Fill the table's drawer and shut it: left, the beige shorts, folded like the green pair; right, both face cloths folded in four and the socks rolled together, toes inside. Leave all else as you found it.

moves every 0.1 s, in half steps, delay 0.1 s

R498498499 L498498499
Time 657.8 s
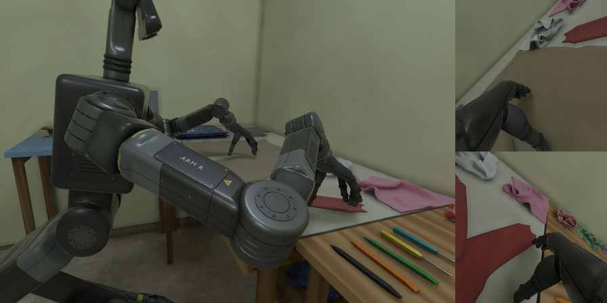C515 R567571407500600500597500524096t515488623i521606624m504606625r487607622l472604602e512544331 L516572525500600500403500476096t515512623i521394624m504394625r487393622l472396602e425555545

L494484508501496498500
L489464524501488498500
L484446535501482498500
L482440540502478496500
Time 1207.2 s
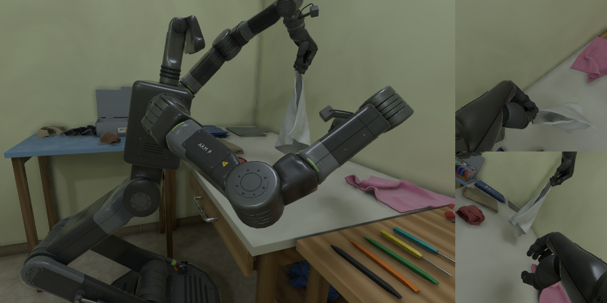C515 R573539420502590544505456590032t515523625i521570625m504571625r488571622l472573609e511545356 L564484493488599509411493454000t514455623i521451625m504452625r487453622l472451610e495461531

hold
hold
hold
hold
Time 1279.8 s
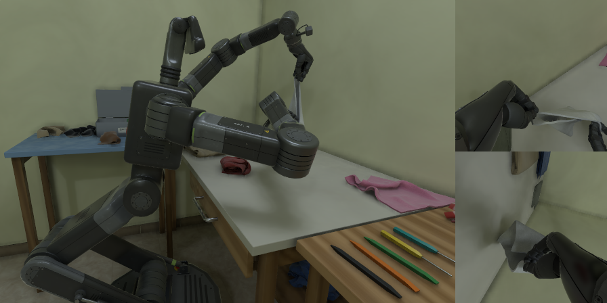C515 R566540505583548529466501594000t516539626i522554626m506552627r488547622l473549609e537534394 L573490530491599509411496454000t514455623i521451625m504452625r487453622l472451610e492465556

R502468486498490510500 L486492516500504496500
R501468487498490510500 L486494516500504496500
R501470487496492509500 L484496515500504496500
R502470486496490509500 L484498517500504496500
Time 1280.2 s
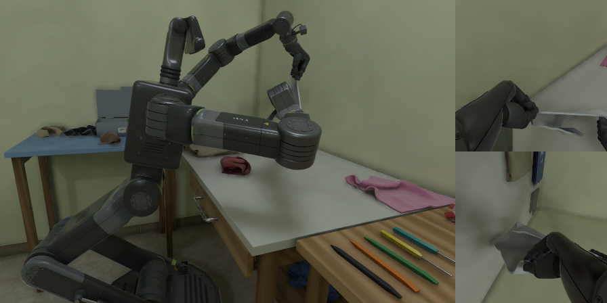C515 R566534503577554534460500591000t516539626i522554626m506552627r488547622l473549609e537528391 L571489534494599509410499457000t514455623i521451625m504452625r487453622l472451610e488466561

R504468486493486510500 L484500517500506496500
R506466487492484512500 L485502519500506496500
R505464489492484512500 L484504521500506496500
R503464488492484512500e501474507 L484506521498506495500
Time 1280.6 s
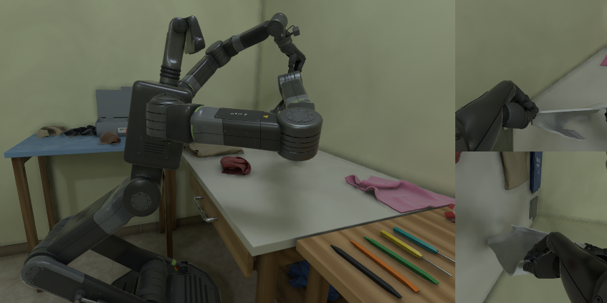C515 R567528500569561538452501587000t516539626i522554626m506552627r488548622l473549609e537522390 L568490537498600509408502460000t514455623i521451625m504452625r487453622l472451610e484467567

R503466488492486512500 L484508521499506493500
R504466491493486510500 L482508520499506493500
R504468491493486510500 L483510519500506496500
R503468493492484512500 L484510517500506496500
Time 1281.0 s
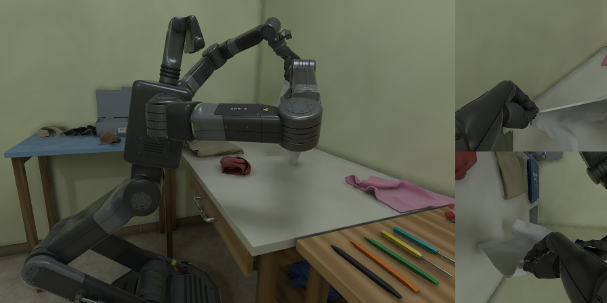C515 R568522498560569542442501582000t516539626i522554626m506552627r487548622l473549609e537517392 L565492542503600509407506464000t514455623i521451625m504452625r487453622l472451610e480469574

R502470495492484512500 L484512515500506496500
R502470496493486510500 L483512512498504495500
R499472497491488509500 L483512512498504495500
R498472499492490507500 L484512510499504493500
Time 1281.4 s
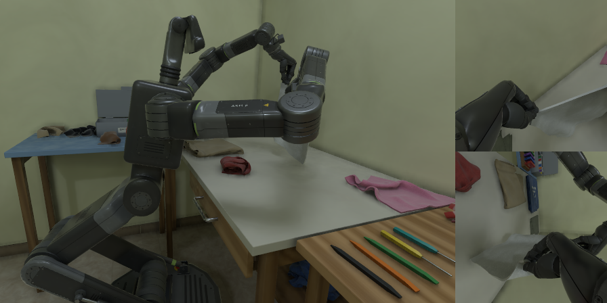C515 R568516497549575544433500574000t516539626i522554626m506552627r487549623l473549609e538514397 L562495545507599508406509468000t514455623i521451625m504452624r487453622l472451610e476472580

R498474499492490507500 L484514510499504493500e477512522
R498476499492490507500 L484518510498504495500
R499474497491490509500 L485520509500504496500
R498476499490488507500 L485520509500504496500
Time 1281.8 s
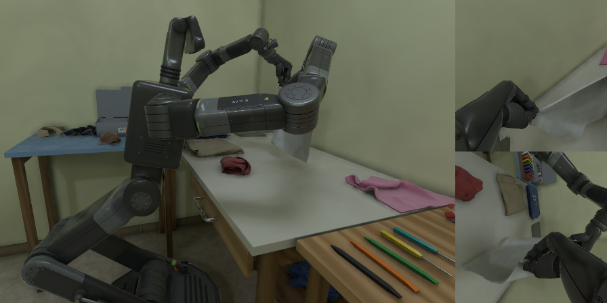C515 R568511498541580543428500569000t516539626i522554626m506552627r487549623l473549609e539510403 L560498547511599506405513471000t514455623i521451625m504453624r487453622l472451610e471475585

R496476500492488507500 L484522506498504495500
R496478500492490507500 L484524506498504495500
R496478498492490507500 L485522504500504496500
L490514502
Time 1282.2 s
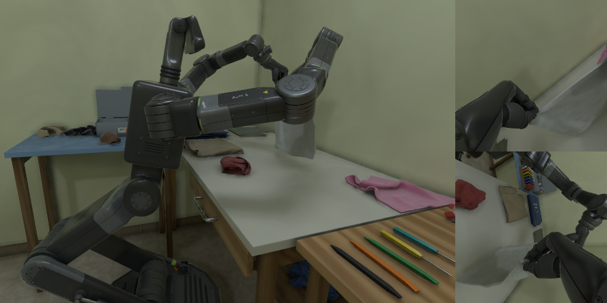C515 R567507498533585541422500563000t516539626i522554627m506552627r487550623l473549609e539505410 L557504549515599505405516473000t514455623i521451625m504453624r487453622l472451610e467480590

R499494497
R500498496 L499498497500500500500
hold
hold
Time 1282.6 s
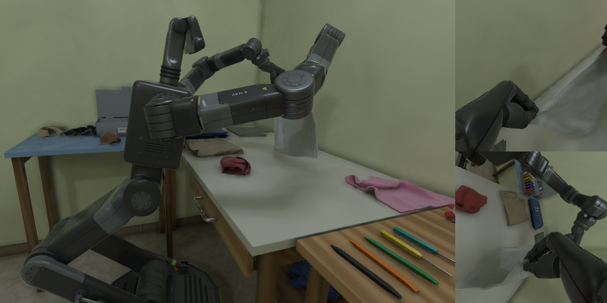C515 R567506498530587540420500560000t516539626i522554627m506552627r487551624l473549609e538503413 L556506549517599505405517474000t514455623i521451625m504453624r487453622l472451610e466481591

R499498497500500500500 L497498501
hold
hold
Rr502492496
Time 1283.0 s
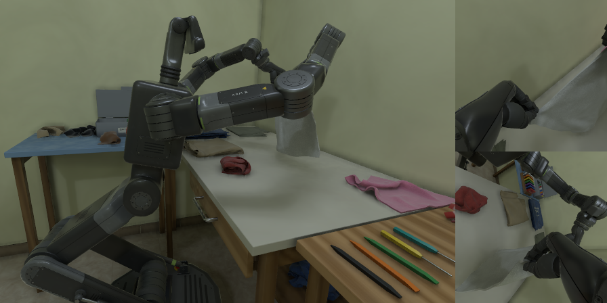C515 R567506498529587540420500560000t516539626i522554626m506552627r487551624l473549609e538503414 L556506550517599505405517474000t514455623i521451625m504453624r487453622l472451610e466481592

hold
hold
Rr501494497
hold
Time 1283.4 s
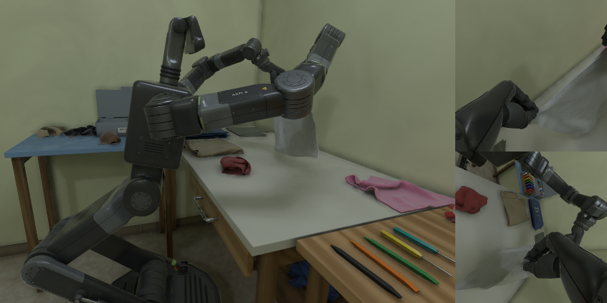C515 R567506498529587540420500560000t516539626i522554626m506552627r488549623l473549609e538503414 L556506550517599505405517474000t514455623i521451625m504453624r487453622l472451610e466481592

hold
hold
hold
hold
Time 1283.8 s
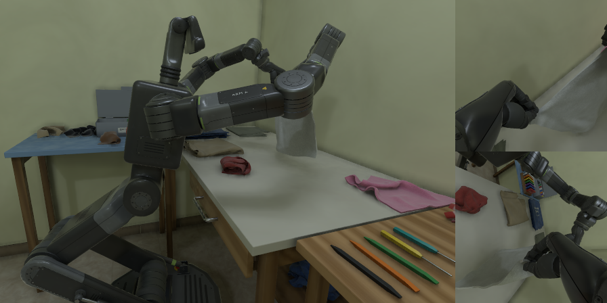C515 R567506498529587540420500560000t516539626i522554626m506552627r488549623l473549609e538503414 L556506550517599505405517474000t514455623i521451625m504453624r487453622l472451610e466481592

hold
hold
hold
hold
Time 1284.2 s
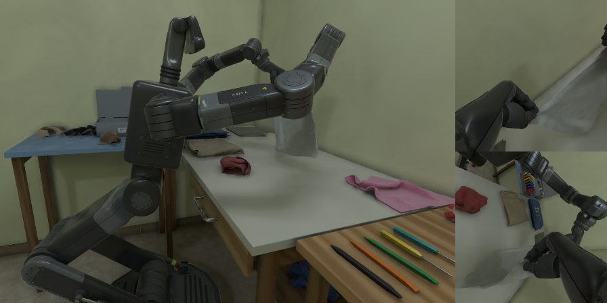C515 R567506498529587540420500560000t516539626i522554626m506552627r488549623l473549609e538503414 L556506550517599505405517474000t514455623i521451625m504453624r487453622l472451610e466481592

hold
hold
hold
hold
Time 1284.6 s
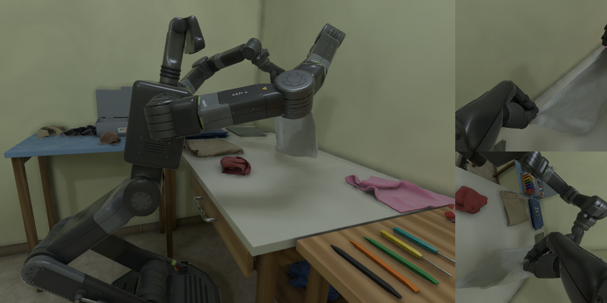C515 R567506498529587540420500560000t516539626i522554626m506552627r488549623l473549609e538503414 L556506550517599505405517474000t514455623i521451625m504453624r487453622l472451610e466481592

hold
hold
R497498497 L499496497
R498498499 L500496496
R498498499
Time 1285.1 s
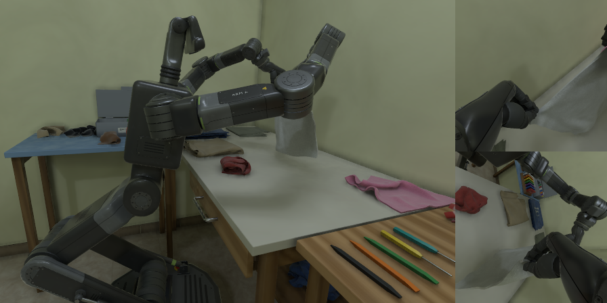C515 R567506499529587540420500560000t516539626i522554626m506552627r488549623l473549609e538503414 L556506549517599505405517474000t514455623i521451625m504453624r487453622l472451610e466481592

R498498499 L498498495
hold
hold
hold
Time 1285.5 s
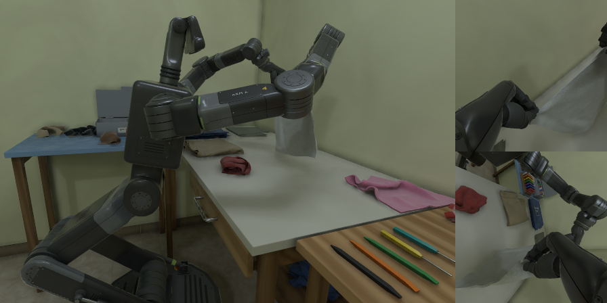C515 R567506499530587540420500560000t516539626i522554626m506552627r488547622l473549609e538503414 L556506549517599505405517474000t514455623i521451625m504453624r487453622l472451610e466481591

hold
hold
hold
hold
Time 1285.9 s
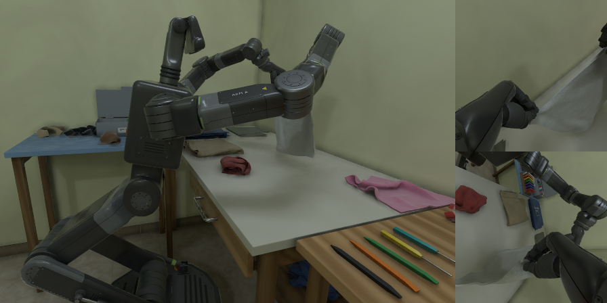C515 R567506499530587540420500560000t516539626i522554626m506552627r488547622l473549609e538503414 L556506549517599505405517474000t514455623i521451625m504453624r487453622l472451610e467481591

hold
hold
hold
hold
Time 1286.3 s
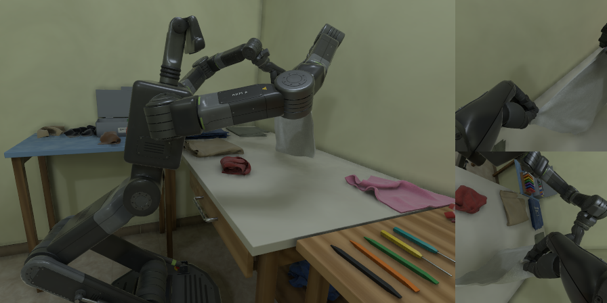C515 R567506499530587540420500560000t516539626i522554626m506552627r488547622l473549609e538503414 L556506549517599505405517474000t514455623i521451625m504453624r487453622l472451610e467481591

hold
hold
hold
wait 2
R490496493499504502500 L508496497501510498500
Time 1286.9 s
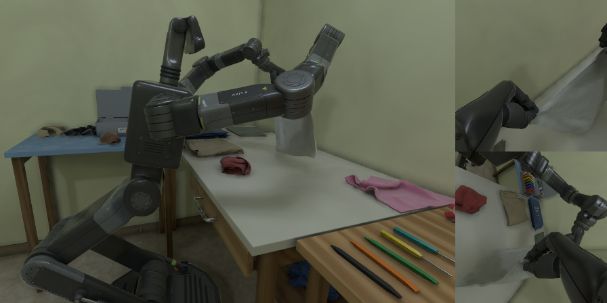C515 R567506499530587540420500560000t516539626i522554626m506552627r488547622l473549609e538503414 L556506549517599505405517474000t514455623i521451625m504453624r487453622l472451610e467481591

R483496488497508503500e498494481 L518496495500522496500
R480496486497508503500 L521496492500526496500
R478496486497508503500 L522496490500526496500
R477496487497508503500 L520496489500526496500
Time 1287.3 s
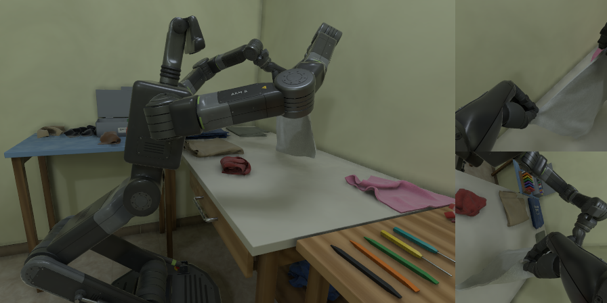C515 R565506497530588537422500563000t516539626i522554626m506552627r488547622l473549609e538502411 L559505548519598503403519486000t514455623i521451625m504453624r487453622l472451610e467483592

R480496486496508505500 L520498489500526496500
R478496490496508505500 L521496488500526496500e508508501
R478496490497508503500 L521496488500526496500e509506500
R478496490497508503500 L519496487500526496500
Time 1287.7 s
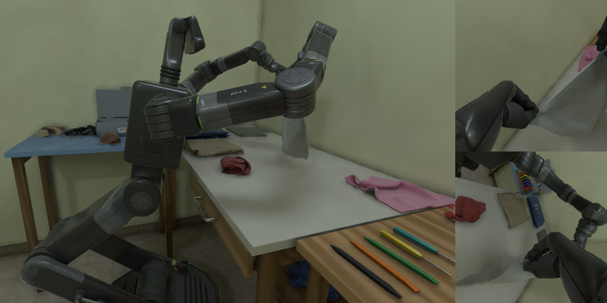C515 R560505495529590532426500568000t516539626i522554626m506552627r488546621l473549609e538502408 L564505546522598499402522504000t514455623i521451625m504453624r487453622l472451610e469486593

R478498490496508505500 L520498485500526496500
R477496492496508505500 L521496483500526496500
R476496494495508506500 L519496482498526495500
R476496494494510508500 L520496480498526495500
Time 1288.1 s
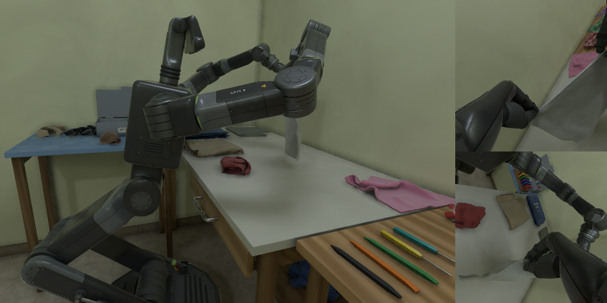C515 R556505494529592528430500572000t516539626i522554626m506552627r488545621l473549609e537501405 L569505544524597494406524522000t514455623i521451625m504453624r487453622l472451610e472488593

R476496494494510508500 L520496480497526497500
R476496494495510506500 L522496477497526497500
R476496494495510506500 L520498476500526496500
R477496496494508508500 L518498475500526496500
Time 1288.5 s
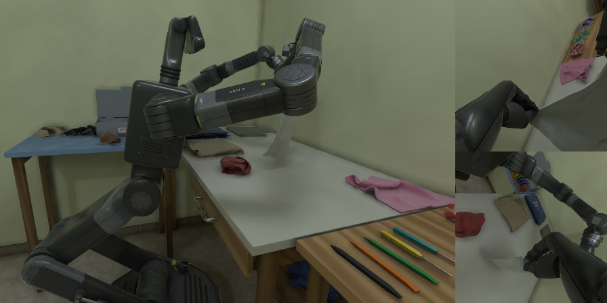C515 R552505493526594522436500576000t516540626i522554626m506552627r489544620l473549609e537499404 L574505540525596488412527539000t514454623i522451625m504453624r487453622l472451610e477491591

R479496497494508508500 L517496477497526497500
R479496497494510508500 L517496477497526497500
R482496496495510506500e495486498 L517498477497526497500e531506481
R484496497495508506500 L515498476499524497500e531508481
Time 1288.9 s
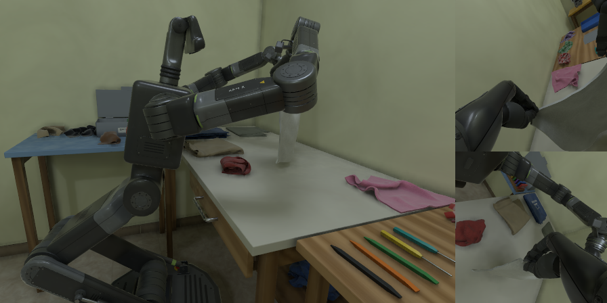C515 R547505492521596516441500581000t516540626i522554626m506552627r489544620l473549609e536498404 L578505535524595482422530555000t514454623i522451625m504453624r487453622l472451610e483494589

R484496497495508506500 L515496476499522497500e531508479
R484498501494508508500 L513496477499520497500
R484498501496508509500 L514498478498520499500
R485496504497508507500 L513498477498520499500
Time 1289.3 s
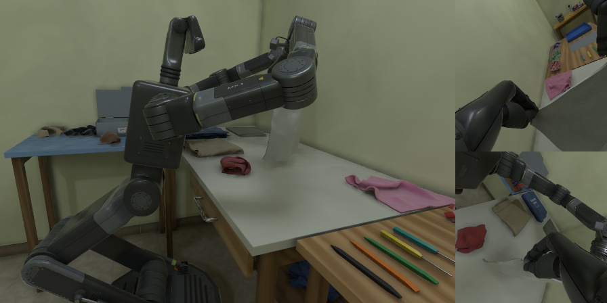C515 R544505492517598511446500584000t516540626i522554626m506552627r489544620l473549609e536496404 L581504530523595478432532566000t514454623i522451625m504453624r487453622l472451610e489495585

R485496504497508507500 L513498477498520499500
R486496507497508507500 L513496477499522497500
R486498507497508507500 L513496477499522497500
R487498509495508506500 L511498476500520500500
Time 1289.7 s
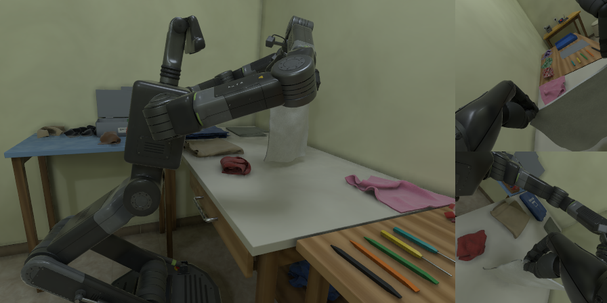C515 R541504493512599507451500587000t516540626i522554626m506552627r489544620l473549609e535495405 L584504526520594473443533575000t514454623i522451625m504453624r487453622l472451610e496497580

R487498509494508508500 L510498478500520500500
R487498509496508509500 L508498477498520499500
R489498510497508507500 L508498477499520497500
L505496485
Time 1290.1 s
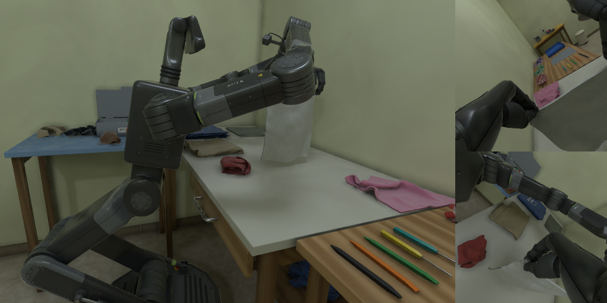C515 R539504495507600503456500590000t516540626i522554626m506552627r489543620l473549609e535493408 L587504522516594470455534583000t514454623i522450625m504454624r487453622l472451610e502498573

hold
L496498498500500500500
L496498498
hold
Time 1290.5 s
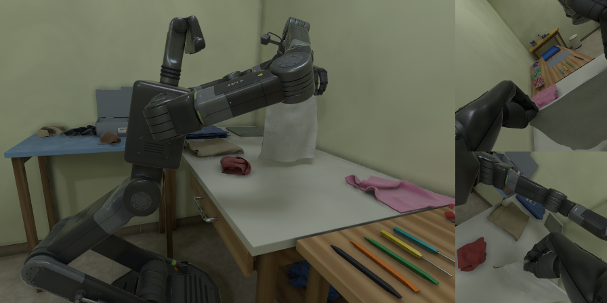C515 R538504496505600502458501591000t516540626i522554626m506552627r489543620l473549609e535493409 L588504520515594469460535585000t514454623i522450625m504454624r487453622l472451610e504498570

hold
R497498497
hold
R497498497
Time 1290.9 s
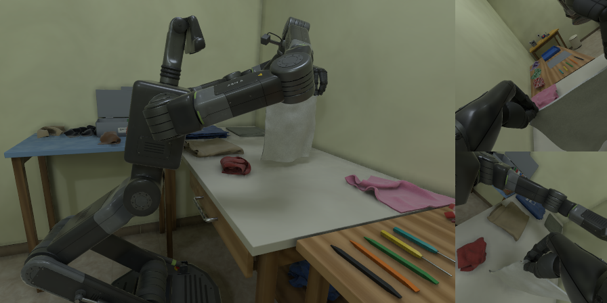C515 R538504496505600502458501591000t516540626i522554626m506552627r489543620l473549609e535493409 L588504520515594469460535585000t514454623i522450625m504454624r487453622l472451610e505498570

hold
hold
hold
hold
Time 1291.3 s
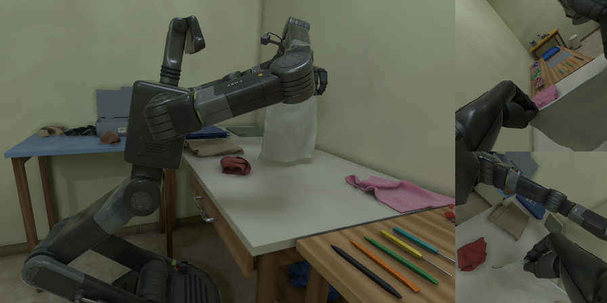C515 R538505496505600502458501591000t516540626i522554626m506552627r489543620l473549609e535493409 L588504520515594469460535585000t514454623i522450625m504454624r487453622l472451610e505498570

hold
hold
hold
hold
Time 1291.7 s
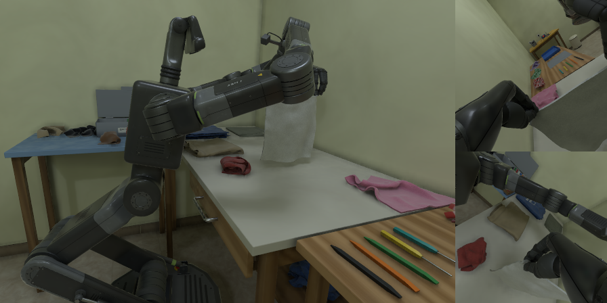C515 R538505496505600502458501591000t516540626i522554626m506552627r489543620l473549609e535493409 L588504520515594469460535585000t514454623i522450625m504454624r487453622l472451610e504498570

hold
hold
hold
hold
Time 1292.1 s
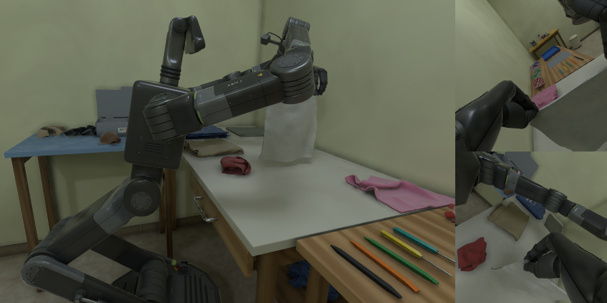C515 R538505496505600502458501591000t516540626i522554626m506552627r489543620l473549609e535493409 L588504520515594469460535585000t514454623i522450625m504454624r487453622l472451610e504498570

hold
hold
hold
hold
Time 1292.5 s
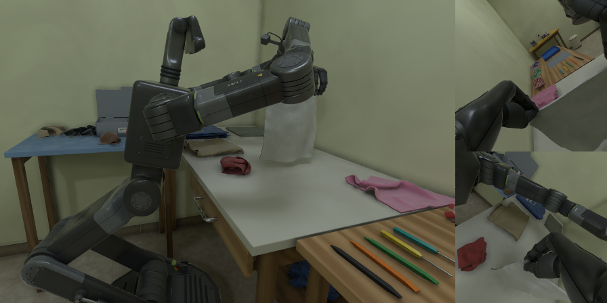C515 R538505496505600502458501591000t516540626i522554626m506552627r489543620l473549609e535493409 L588504520515594469460535585000t514454623i522450625m504454624r487453622l472451610e504498570

hold
hold
hold
hold
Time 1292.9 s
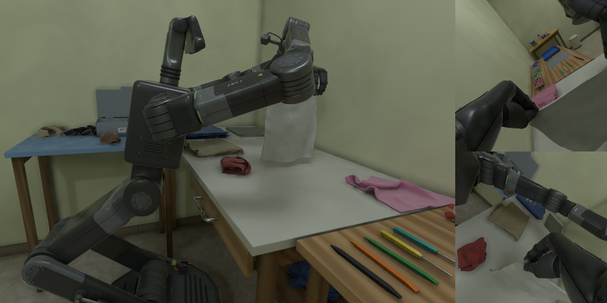C515 R538505496505600502458501591000t516540626i522554626m506552627r489543620l473549609e535493409 L588504520515594469460535585000t514454623i522450625m504454624r487453622l472451610e504498570

hold
hold
hold
R496502498 L498502499
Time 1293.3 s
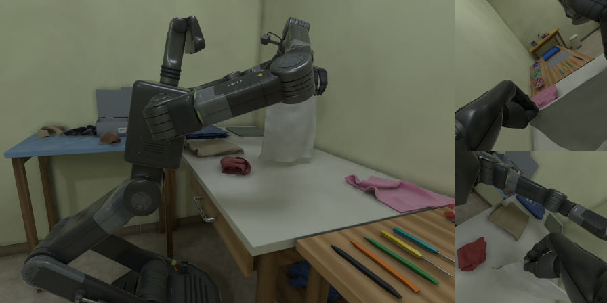C515 R538505496505600502458501591000t516540626i522554626m506552627r489543620l473549609e535493409 L588504520515594469460535585000t514454623i522450625m504454624r487453622l472451610e504498570

R497506501499500502500 L497506501
R497510503 L497510503
R496512505499500502500 L494512504
R493514506501500503500 L493514506
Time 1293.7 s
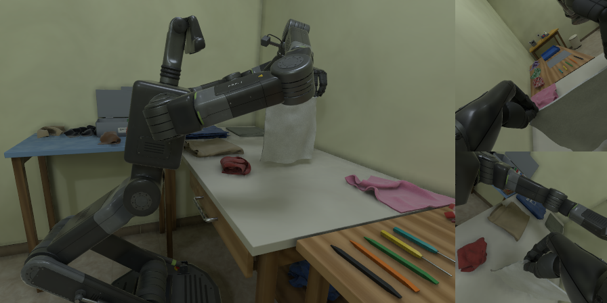C515 R538506497504600501458501591000t516540626i522554626m506552627r489543620l473549609e536494409 L588506521515594469460535585000t514454623i522450625m504454624r487453622l472451610e504499571

R492514507 L493514506502500501500
R492516512 L493516510
R492520514 L490520513504500502500e492504512
R487524518 L487524518
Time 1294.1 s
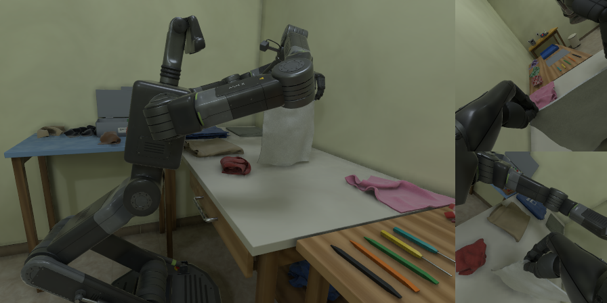C515 R537510499503600502458500591000t516540626i522554626m506552627r489543620l473549609e536496410 L587510523514594470460534585000t514454623i522450625m504454624r487453622l472451610e503501573

R486526522 L486524520504500502500
R486528526 L486528526504500502500
R485530528500500500500e502504519 L485530528504500502500
R482530529e502508519 L484530530504500502500
